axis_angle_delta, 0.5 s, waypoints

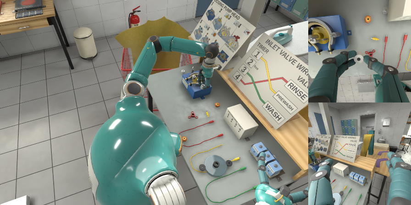R 375 -326 427, 88 47 -7, 48 -88 4, 126, tips 0 -75 146, 12 74 147, -12 74 147. L 473 286 182, 0 0 -100, -12 -99 0, 16, tips 0 17 145, 12 -15 146, -12 -16 147. Base. Camera -79 -435 1050, 21 61 -76, 94 -34 -1

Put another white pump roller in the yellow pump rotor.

right position: 0.0 0.0 0.0
left position: 5.6 10.3 1.7; rotation: 0.91 -0.42 -0.03 0.3; gripper: 0.1; thumb: 0.0 -0.4 -0.1; index: 0.0 0.3 -0.1; middle: 0.0 0.3 -0.2
base: 0.0 0.0 0.0
